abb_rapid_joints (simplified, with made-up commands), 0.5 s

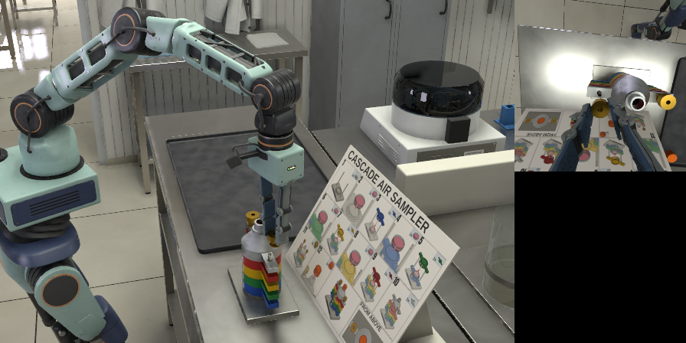R joints 58 49 -25 56 19 79 -78, 251 -593 202, 0 1 -100, 1 100 1, 29. Torso joints 414. Base. Camera -413 -1474 910, 51 72 -47, 81 -58 -1
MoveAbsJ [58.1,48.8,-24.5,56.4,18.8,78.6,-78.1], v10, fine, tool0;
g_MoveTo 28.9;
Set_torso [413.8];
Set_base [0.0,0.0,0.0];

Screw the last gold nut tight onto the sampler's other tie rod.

MoveAbsJ [58.4,48.1,-24.4,60.0,18.8,75.7,-79.5], v40, fine, tool0;
g_MoveTo 19.3;
Set_base [0.0,-0.1,0.0];
